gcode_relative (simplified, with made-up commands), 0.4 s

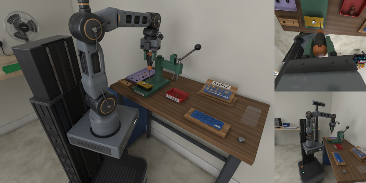R 215 296 1072, -1 1 -100, 99 -17 -1, 33. Base. Camera 400 -472 1345, -27 80 -53, 95 32 -1

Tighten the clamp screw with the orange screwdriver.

G91 G1 X0.2 Y-1.4 Z-10.0 A0.0 B0.0 C0.0 S0.1
